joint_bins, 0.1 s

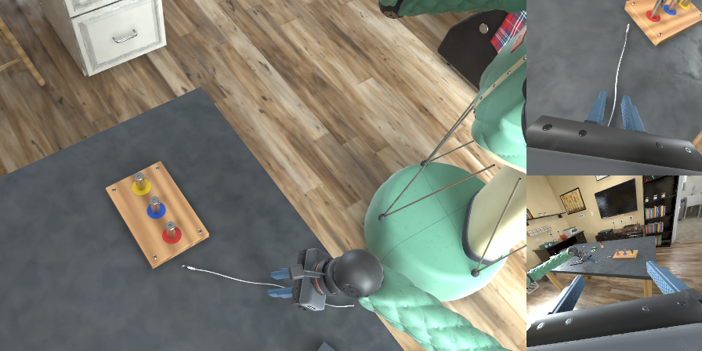R joints 44 20 -19 132 -101 71 -1, 603 8 322, 23 96 -17, 97 -23 0, 110. L joints -46 56 54 127 -118 67 20, 510 693 24, 64 9 -76, 17 -99 3, 27. Torso joints 517. Camera 504 1042 1032, 10 -50 -86, -94 -34 8

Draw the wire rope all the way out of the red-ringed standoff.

128 128 128 128 128 128 128 255 127 129 135 130 132 134 128 95 129
